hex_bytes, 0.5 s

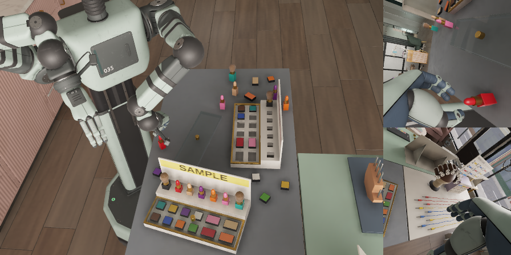R -312 671 656, 0 100 0, 53 0 -85, 81, tips 13 -10 103, 18 89 104, 3 90 105, -11 90 102. L -228 1023 964, -33 93 18, -49 0 -87, 25, tips 13 -20 104, 19 -58 105, 5 -58 105, -8 -34 55. Base. Camera 1120, -8 72 69, 99 10 0

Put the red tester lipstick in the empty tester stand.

8008008008008008000008008008008008008008008008008008008008488058978008017DAAE6800800800800800800800800800800800800800800800
